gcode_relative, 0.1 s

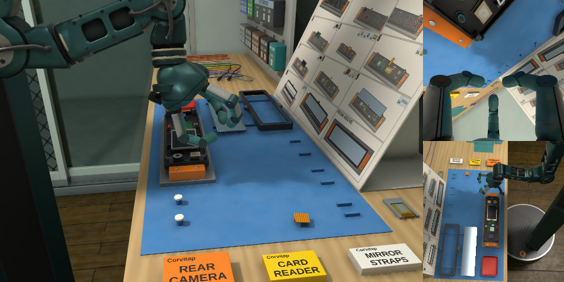R 361 159 109, 57 29 -77, 50 62 60, 35, tips 0 -26 137, 22 13 136, -22 13 136. Base. Camera 594 -423 370, -37 83 -41, 92 40 -2

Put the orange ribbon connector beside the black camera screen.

G91 G1 X6.5 Y-3.4 Z0.5 A3.3 B1.9 C-5.7 S35.3
